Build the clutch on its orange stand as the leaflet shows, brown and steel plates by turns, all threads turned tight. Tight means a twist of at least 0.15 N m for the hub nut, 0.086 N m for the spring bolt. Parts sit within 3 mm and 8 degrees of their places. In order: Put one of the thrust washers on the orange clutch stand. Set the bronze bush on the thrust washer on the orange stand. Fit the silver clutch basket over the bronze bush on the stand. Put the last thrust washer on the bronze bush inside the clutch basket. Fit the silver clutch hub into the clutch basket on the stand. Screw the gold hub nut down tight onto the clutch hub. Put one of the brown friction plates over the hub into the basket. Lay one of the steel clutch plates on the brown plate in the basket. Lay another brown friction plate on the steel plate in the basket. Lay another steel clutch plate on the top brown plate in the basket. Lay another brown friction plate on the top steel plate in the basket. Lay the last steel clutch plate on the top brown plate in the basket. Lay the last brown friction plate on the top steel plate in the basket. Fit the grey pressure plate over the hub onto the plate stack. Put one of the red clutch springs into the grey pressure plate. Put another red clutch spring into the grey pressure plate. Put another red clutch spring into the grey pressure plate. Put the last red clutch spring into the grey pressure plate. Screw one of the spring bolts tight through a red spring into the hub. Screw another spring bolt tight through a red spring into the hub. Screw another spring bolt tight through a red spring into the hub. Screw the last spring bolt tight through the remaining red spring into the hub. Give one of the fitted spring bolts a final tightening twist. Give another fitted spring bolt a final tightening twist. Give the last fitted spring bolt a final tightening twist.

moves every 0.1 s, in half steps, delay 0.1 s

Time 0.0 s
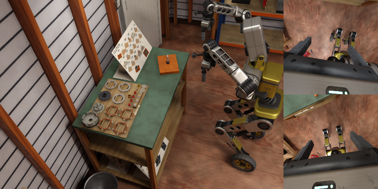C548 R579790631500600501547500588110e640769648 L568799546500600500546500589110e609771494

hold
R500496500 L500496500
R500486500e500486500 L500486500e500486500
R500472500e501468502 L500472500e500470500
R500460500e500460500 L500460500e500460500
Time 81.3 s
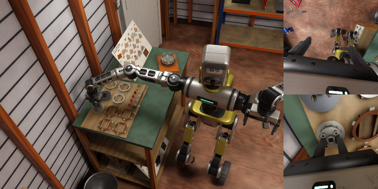C548 R382871557500600500595500468032e451801567 L603766423500600500412500547110e656739464

hold
hold
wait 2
R500488500
R503468501500498500500
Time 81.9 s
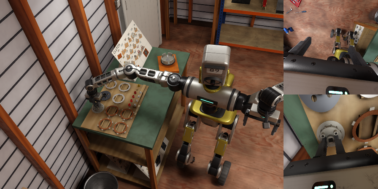C548 R382871557500600500595500468023e451800567 L603766423500600500412500547110e656739464

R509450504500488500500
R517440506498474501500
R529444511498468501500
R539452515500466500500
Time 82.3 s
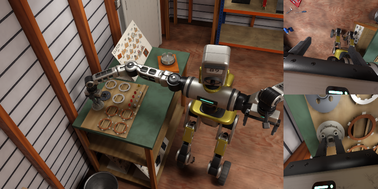C548 R384860558499600499598500481023e456798575 L603766423500600500412500547110e656739464

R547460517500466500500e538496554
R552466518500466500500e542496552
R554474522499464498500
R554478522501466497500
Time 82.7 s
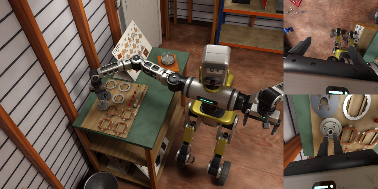C548 R395852562499600499600501507000e465796587 L603766423500600500412500547110e656739464

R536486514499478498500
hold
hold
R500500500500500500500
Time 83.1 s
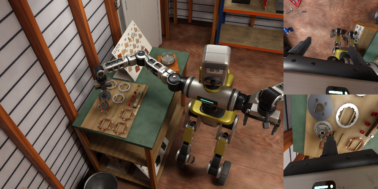C548 R401849565500600499598501521000e469795590 L603766423500600500412500547110e656739464

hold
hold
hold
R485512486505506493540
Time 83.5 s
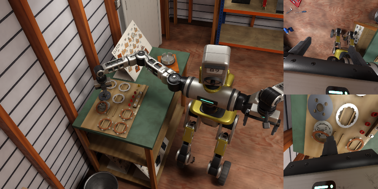C548 R401849565499600499598501521000e469795590 L603766423500600500412500547110e656739464

R469524474509512488540
R459532466513516483540
R458532464515516482540
R460532463513516483540
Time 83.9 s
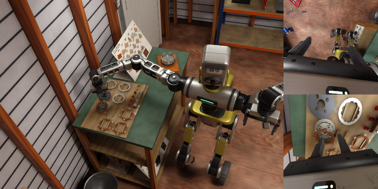C548 R394854559510599506599489511054e456798575 L603766423500600500412500547110e656739464

R466532469510514485540
R481534479508512486530
R491534489506510490500
R496530498504506495500
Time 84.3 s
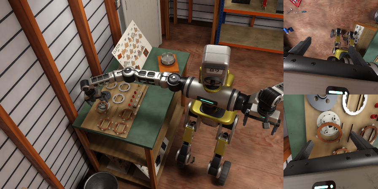C548 R388862553523597512597477500110e447803554 L603766423500600500412500547110e656739464

R501522502
R501512502
hold
hold
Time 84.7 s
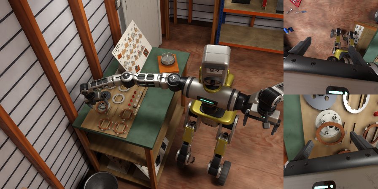C548 R388866553524596512597476498110e446804553 L603766423500600500412500547110e656739464

hold
R504516502498500501500
R507530505
R507530505
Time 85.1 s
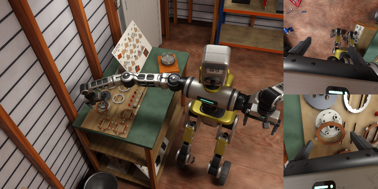C548 R389868553524596512597476498110e447805554 L603766423500600500412500547110e656739464

R505522501
R503512501
hold
hold
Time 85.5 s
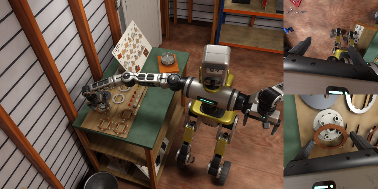C548 R390873554524596512597476498110e447806555 L603766423500600500412500547110e656739464

hold
R500500500497498499497
hold
R500500500500500500497
hold
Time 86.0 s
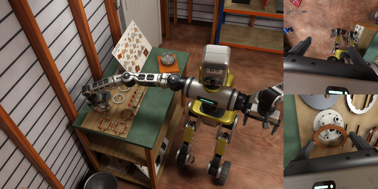C548 R390873554524596511597476499107e447806555 L603766423500600500412500547110e656739464

R500492500
R500476500500500500496
R501466502503494501509
R499466503509484504500
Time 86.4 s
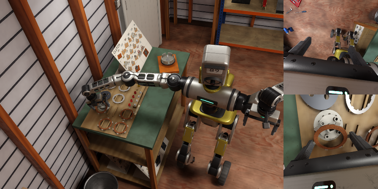C548 R390869554524597511597476500106e448804557 L603766423500600500412500547110e656739464

R499468505515476505500
R499468505516472504500
R500468504516468507500
R502468503517466509500
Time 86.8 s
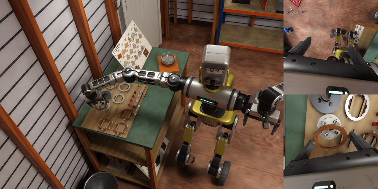C548 R390862555516595525597480516107e450801563 L603766423500600500412500547110e656739464

R508470502517468509500
R512474500515468510500
R515478498514468513500
R520486495514468513500
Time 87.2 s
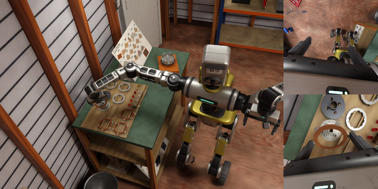C548 R391855555499592539591485538107e454798572 L603766423500600500412500547110e656739464

R522492494514468513500
R525498495512468514500e524494537
R524502493511468515500
R524502493511468515500
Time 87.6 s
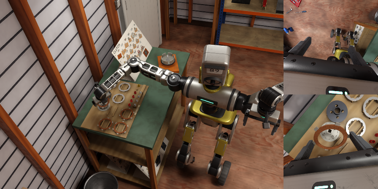C548 R397854554479586545581489558107e460796580 L603766423500600500412500547110e656739464

R525502492511468515500
R524502490508468514500
R522504490506468515500
R520510491507468517500
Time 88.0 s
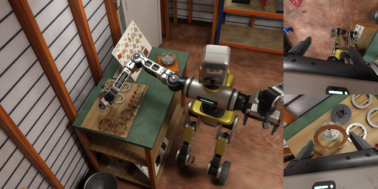C548 R402854552457579543565493576107e465792587 L603766423500600500412500547110e656739464

R517516493507468519500
R509520492504468519500
R505524493503468517500
R500528496504468519500e518498515
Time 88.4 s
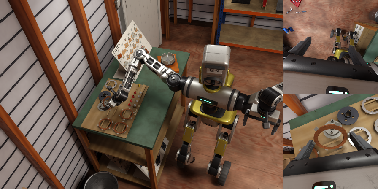C548 R405858550437570533545498589107e470789590 L603766423500600500412500547110e656739464

R498528497502476515500e509500508
R499526498500488507500
R502520499
R500510500
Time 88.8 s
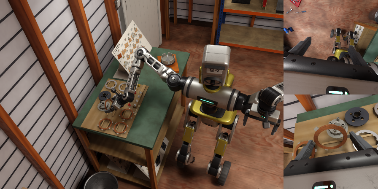C548 R405864549427564524531500595107e471789591 L603766423500600500412500547110e656739464

hold
hold
R503504498501500497500
R508508498500500496500
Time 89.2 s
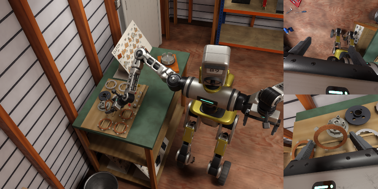C548 R405865549428565524531500595107e470790591 L603766423500600500412500547110e656739464

R513506495497502490500
R518502494494502485500
R517498493492500479500
R518496494490500476500
